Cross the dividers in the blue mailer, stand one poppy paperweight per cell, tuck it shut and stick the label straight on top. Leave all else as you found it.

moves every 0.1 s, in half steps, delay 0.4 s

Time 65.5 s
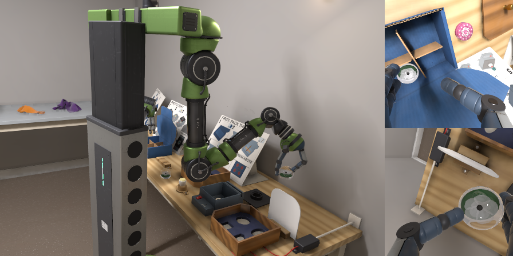C517 R611620514526595486417530547047t500510633i512575646m488575646e513621511 L444636699505588547486454588056t500498639i512425646m488425646e430620576

B499504500
B498511500
B496518500
B494525501
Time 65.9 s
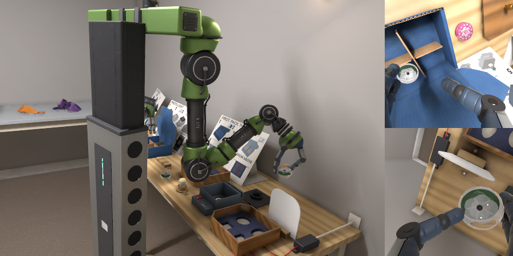C517 R610619514526596486417530547047t500510633i512575646m488575646e513621511 L444636699505588547486454588056t500498639i512425646m488425646e430620576

B492533501
B491540500
B490546500
R497496500 B488551501
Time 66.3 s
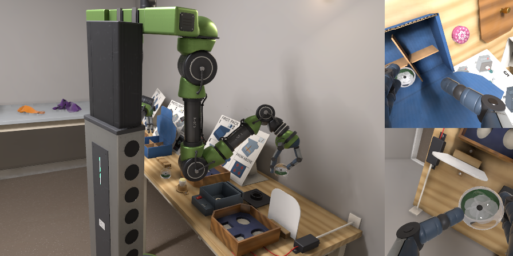C517 R606620516526596486417529547047t500510633i512575646m488575646e509621513 L440636702505588547486454588056t500498639i512425646m488425646e426620578

B487555501
B487559501
B486563501
B485566501
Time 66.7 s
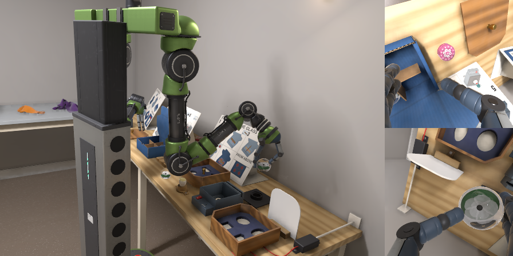C517 R587619529526596486417529547047t500510633i512575646m488575646e490621526 L420636714505588547485454588056t500498639i512425646m488425646e406620591

B484568501
B484569501
B485569501
B485568501
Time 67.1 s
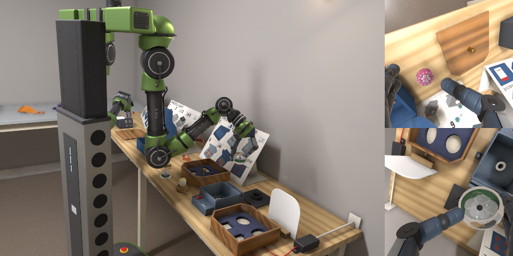C517 R566619542526596486416529546047t500510633i512575646m488575646e472621537 L399636726505588547485454588056t500498639i512425646m488425646e389620601

B485566501
B485564501
B486561500
B487557500
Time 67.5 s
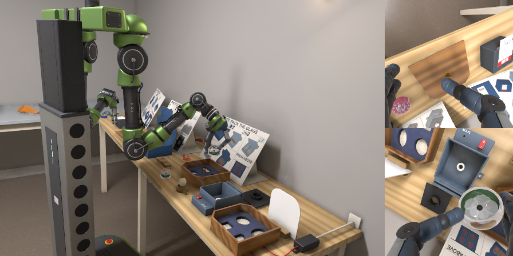C517 R536619561526595486416530546047t500510633i512575646m488575646e439621557 L369636745505588547485454588056t500498639i512425646m488425646e356620622

R500498497501500501500 B488552501
B489547501
B491541501
B493534500
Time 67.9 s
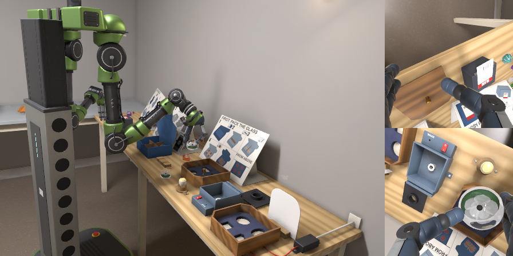C517 R515619574526595486416530546047t500510633i512575646m488575646e421621568 L347636758505588547485454588056t500498639i512425646m488425646e337620633

B494527500
B495520500
B497513500
B499506500
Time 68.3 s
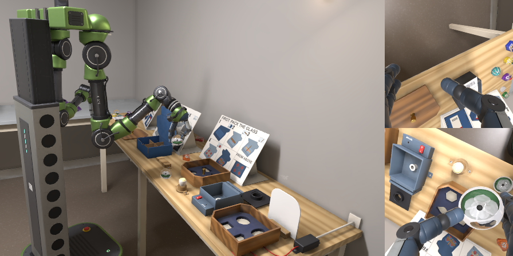C517 R498619585526596486416529546047t500510633i512575646m488575646e403621580 L329637769505588547484454588056t500498639i512425646m488425646e319620644

B501504500
B505509500
B509517500
R494496506 B512525500
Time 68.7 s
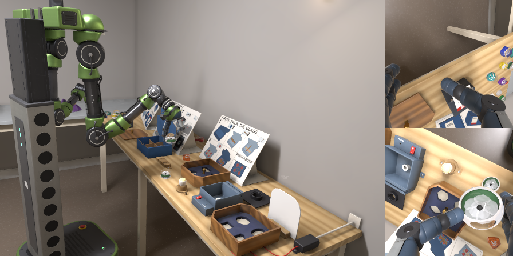C517 R491619589526596486416529546047t500510633i512575646m488575646e395621585 L322637773505588547484454588056t500498639i512425646m488425646e310620649

B515532501
B518538501
B521543500
B524548500
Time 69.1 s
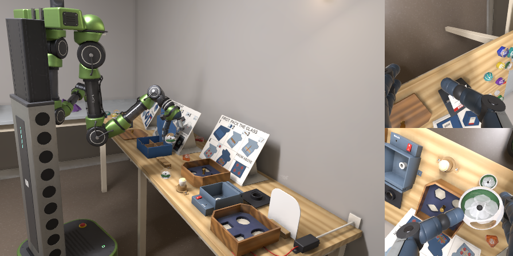C517 R490619593525596487416529546047t500510633i512575646m488575646e393621589 L322636777504588547485454587056t500498639i512425646m488425646e309620653

B526553500
B528557500
B529559500
B530561501
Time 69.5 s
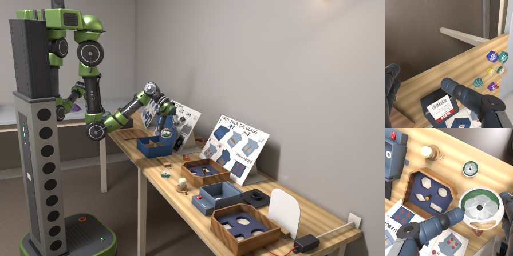C517 R482619612526596486416529546047t500510633i512575646m488575646e387621606 L314636796505588547484454587056t500498639i512425646m488425646e302620670

B531563501
B531563500
B530562500
B529560500
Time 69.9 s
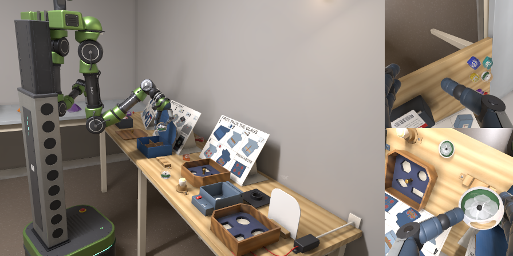C517 R473619639526596486416529546047t500510633i512575646m488575646e377621632 L304636823504588547484454587056t500498639i512425646m488425646e293620696

B528557500
B527554501
B525550501
B522546500
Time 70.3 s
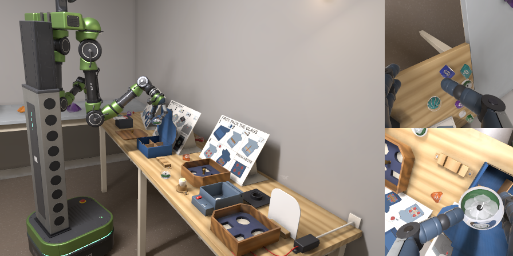C517 R462619669526596486416529545047t500510633i512575646m488575646e367621661 L293636852504588547484454588056t500498639i512425646m488425646e282620725

B519540500
B517533500
B514527500
B510520500
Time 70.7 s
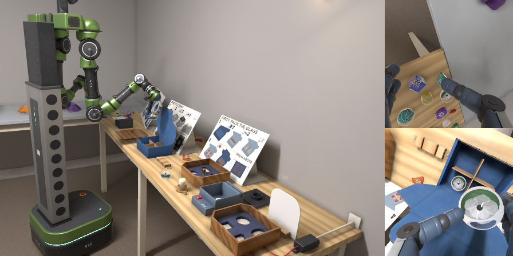C517 R452619696526596486416529545047t500510633i512575646m488575646e356621691 L283637879504588547484454588056t500498639i512425646m488425646e271620755

B506513500
hold
hold
L500496494
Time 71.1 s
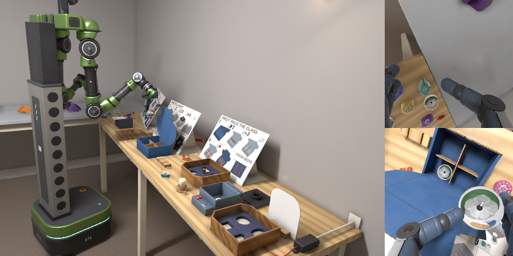C517 R448619708526596486416529545047t500510633i512575646m488575646e352621702 L279637891505588547484454588056t500498639i512425646m488425646e267620766

hold
hold
hold
hold
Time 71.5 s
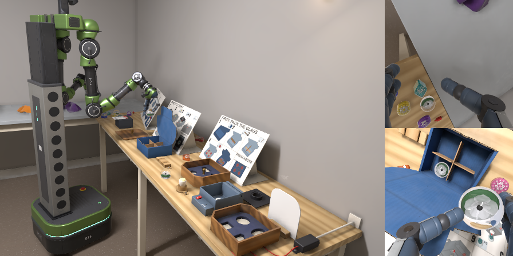C517 R447619709526596486416529545047t500510633i512575646m488575646e350621705 L278636892504588547484454587056t500498639i512425646m488425646e266620769

hold
hold
hold
hold
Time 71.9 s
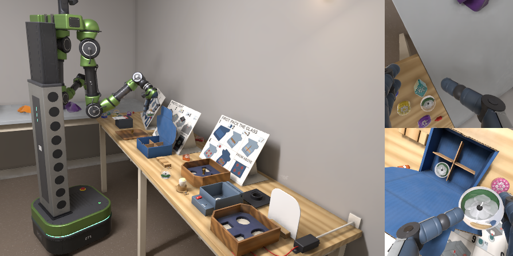C517 R447619710526596486416529545047t500510633i512575646m488575646e351621705 L278636893504588547484454587056t500498639i512425646m488425646e266620769

hold
R506522492502500496500
R515546483502498490500
R523572475500498486500
R529584472500498483500
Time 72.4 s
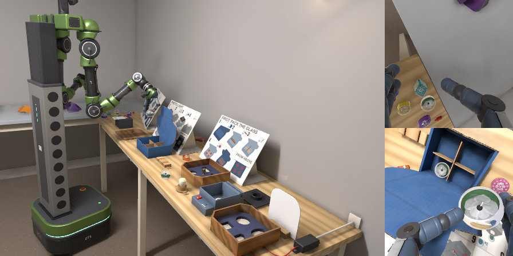C517 R447619710526596486416529545047t500510633i512575646m488575646e350621705 L278636893504588547484454587056t500498639i512425646m488425646e266620769

R530592471500498480500
R530592471502496479500
R527584474502496482500
R522570476502496484500
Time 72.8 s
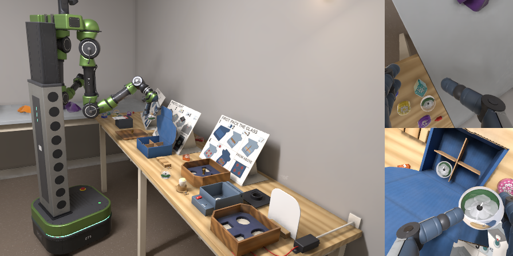C517 R451628707531594487417534545047t500510633i512575646m488575646e343621703 L278636893504588547484454587056t500498639i512425646m488425646e266620769

R513544485502498490500
hold
hold
hold
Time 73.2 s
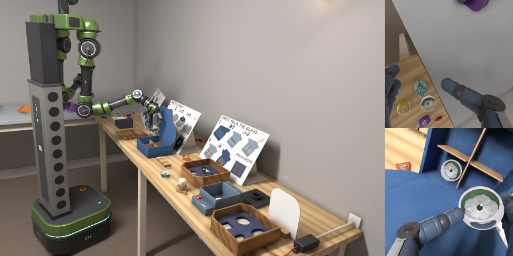C517 R456643702541590488421542544047t500510633i512575646m488575646e336620703 L278636893504588547484454587056t500498639i512425646m488425646e266620769

hold
hold
hold
hold
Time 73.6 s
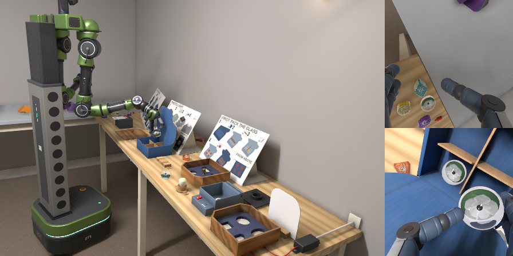C517 R458649701545589489422545543047t500510633i512575646m488575646e335620703 L278636893504588547484454587056t500498639i512425646m488425646e266620769

hold
R504516502504498496500
R507534504509494495500
R508548506509494495500
R508550506
R506548506
R503544506503500500500
R501538504
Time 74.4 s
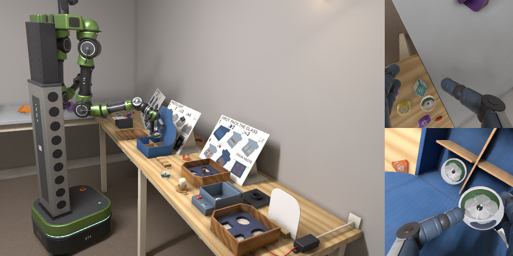C517 R459652701547588491422546543047t500510633i512575646m488575646e334620703 L278636893504588547484454587056t500498639i512425646m488425646e266620769

R501534504
R500530503
R500524503
R499516501
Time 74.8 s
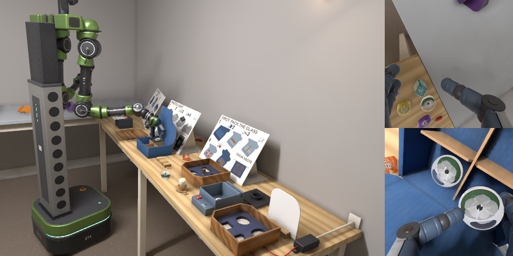C517 R461661703548587494422546543047t500510633i512575646m488575646e334620703 L278636893504588547484454587056t500498639i512425646m488425646e266620769

hold
hold
hold
Rt500493505i500500501m500500501
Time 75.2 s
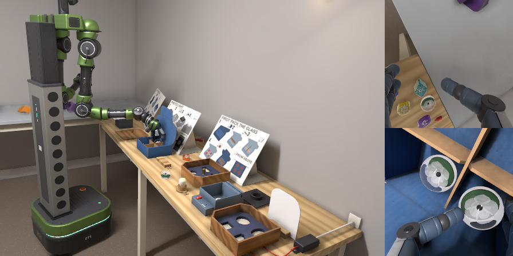C517 R461667703548587495422545543047t500510633i512575646m488575646e335620703 L278636893504588547484454587056t500498639i512425646m488425646e266620769

Rt500486509i500500501m500500501
Rt500482510i500499500m500499500
R499500499t500490506
Rt500504498
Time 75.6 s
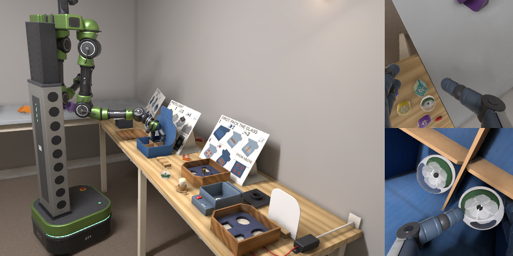C517 R461668704548587495422545543048t500510633i512575646m488575646e335620703 L278636893504588547484454587056t500498639i512425646m488425646e266620769

Rt500510495
Rt500509495
Rt500505497
hold
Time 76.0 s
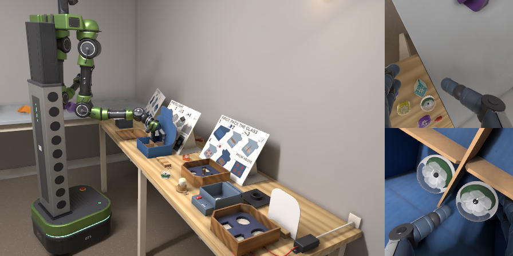C517 R461668704548588495422545543062t500495643i512575646m488574646e335620703 L278636893504588547484454587056t500498639i512425646m488425646e266620769

hold
hold
hold
R497478497 L529514511494484500500
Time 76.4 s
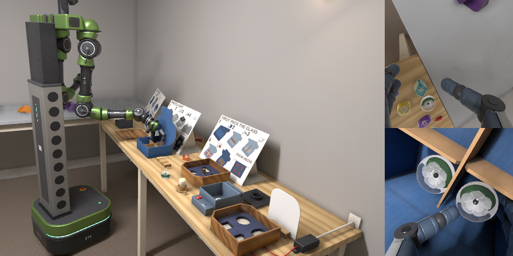C517 R461668704548588495422545544053t500505637i512575646m488575646e335620703 L278636893504588547484454587056t500498639i512425646m488425646e266620769

R497456494 L560528523492464500500
R496442493 L591538535489448500500
R493438493 L605542541486440500500
R490438493t500501499 L612544545486436500500
R489440488t500502499 L615544545486434500500
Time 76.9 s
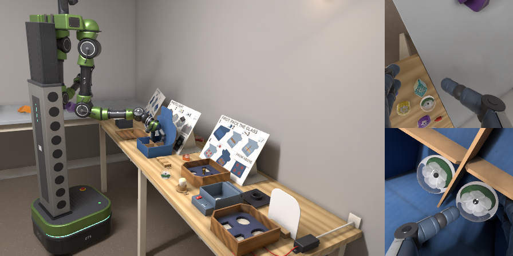C517 R461667703548588495422545544052t500505637i512575646m488575646e335620703 L279637893503589546482455588056t500498639i512425646m488425646e266620770

R489442477500502500500 L614544544486434500500
R490442463500506500500 L612542542484436498500
R493440440500512500500t500501500 L602540538484440498500
R498438422500518500500 L587534533486448500500
